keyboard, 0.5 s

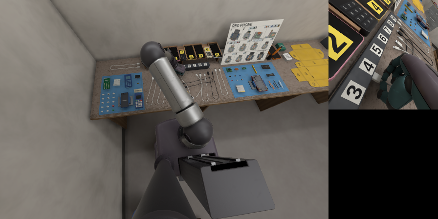R 131 778 631, 0 100 -1, 99 0 12, 0, tips 17 39 106, 19 53 107, 6 45 65, -10 42 58, -21 41 53. Base. Camera 794, 0 93 36, 100 0 0

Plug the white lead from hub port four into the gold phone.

> r8 s2 z13 thumb 0 -10 1 index -2 10 2 middle 1 -2 7 ring 0 0 3 little -1 0 3
